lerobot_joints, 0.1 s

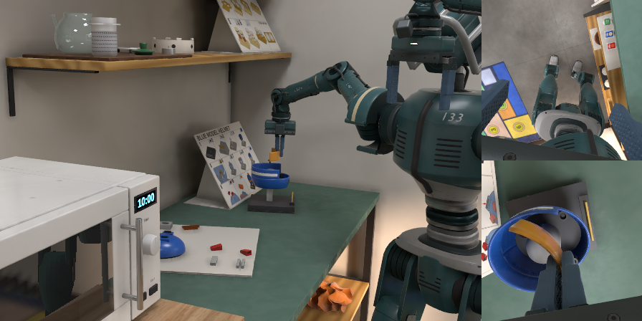R joints 56 128 -107 54 -45 71 48, -91 -772 204, 0 0 -100, -72 69 0, 3. L joints 153 30 -111 97 -36 99 -119, 332 118 508, 0 0 -100, 0 -100 0, 110. Torso joints 492. Base. Camera 1262 797 619, -59 -78 -21, -80 60 2
{"right_j1.pos": 56.3, "right_j2.pos": 128.2, "right_j3.pos": -107.0, "right_j4.pos": 54.2, "right_j5.pos": -45.1, "right_j6.pos": 70.6, "right_j7.pos": 48.2, "right_grip.pos": 3, "left_j1.pos": 153.3, "left_j2.pos": 30.3, "left_j3.pos": -110.8, "left_j4.pos": 97.2, "left_j5.pos": -35.9, "left_j6.pos": 99.3, "left_j7.pos": -118.8, "left_grip.pos": 100, "t1.pos": 491.6, "forward.pos": 0.0, "left.pos": 0.0, "turn_left.pos": 0.0}

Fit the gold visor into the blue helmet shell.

{"right_j1.pos": 59.7, "right_j2.pos": 125.3, "right_j3.pos": -110.0, "right_j4.pos": 45.4, "right_j5.pos": -44.6, "right_j6.pos": 73.6, "right_j7.pos": 43.6, "right_grip.pos": 0, "left_j1.pos": 153.3, "left_j2.pos": 30.4, "left_j3.pos": -110.8, "left_j4.pos": 97.2, "left_j5.pos": -36.0, "left_j6.pos": 99.4, "left_j7.pos": -118.8, "left_grip.pos": 100, "t1.pos": 491.6, "forward.pos": 0.0, "left.pos": 0.0, "turn_left.pos": 0.0}
